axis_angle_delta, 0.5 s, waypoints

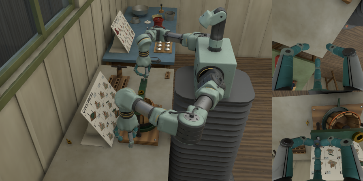R 401 -143 1009, -1 0 -100, 54 84 -1, 20, tips 0 -20 132, 15 8 132, -14 8 132. L 400 431 1044, 0 0 -100, -57 -82 0, 53, tips 0 35 147, 30 -18 146, -30 -17 147. Base. Camera 222 1232 1926, 13 -79 -60, -99 -15 -2

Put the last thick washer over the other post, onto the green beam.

right position: 0.1 0.4 -1.0; rotation: 0.54 -0.31 0.78 0.8; gripper: 0.5; thumb: 0.0 0.2 -0.1; index: -0.3 -0.1 -0.2; middle: 0.4 -0.2 -0.2
left position: -0.1 -0.2 0.1; rotation: 0.62 -0.78 -0.05 0.1; gripper: 5.4; thumb: 0.0 0.0 0.0; index: 0.0 0.0 0.0; middle: 0.0 0.0 0.0
base: 0.0 0.0 0.0
